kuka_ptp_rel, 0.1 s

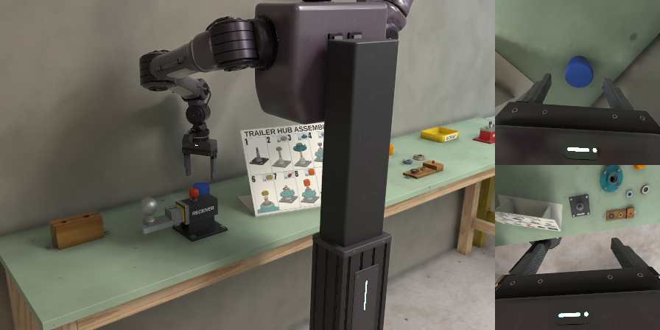R joints 6 144 -9 95 -84 53 90, 356 -502 538, 0 0 -100, 0 -100 0, 110. L joints 74 16 -99 65 -71 -8 -99, 527 78 90, -1 0 -100, 85 53 -1, 86. Torso joints 874. Base. Camera -933 838 658, 80 -52 -31, -55 -84 0

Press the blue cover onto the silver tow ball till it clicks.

L: PTP_REL {A1 -0.07, A2 -0.39, A3 -0.05, A4 -0.45, A5 0.07, A6 0.04, A7 -0.05}
